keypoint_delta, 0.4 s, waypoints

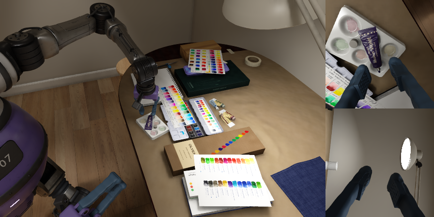R -106 495 294, 67 -27 69, -16 -96 -23, 26. L -59 658 710, 0 99 10, -99 -1 10, 29. Camera 726, 0 67 74, 100 0 0

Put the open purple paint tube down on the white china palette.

R500500501500500500500500500 L468426499500501498500501498
